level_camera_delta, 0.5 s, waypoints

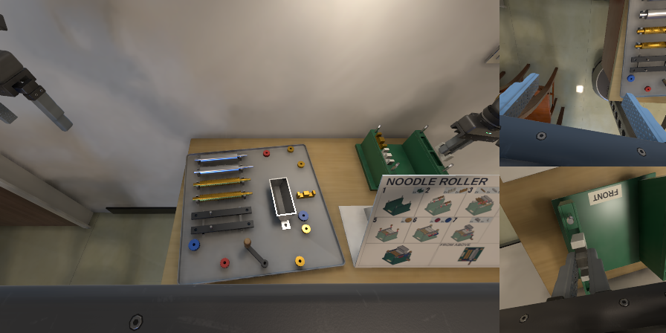R 620 516 418, -14 99 4, -99 -14 2, 14. L -402 275 296, 0 100 0, 99 0 -17, 110. Base. Head 0 56. Camera 671, 0 82 57, 100 0 0

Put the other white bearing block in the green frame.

R503512501500500499487 L500500500 B500500500
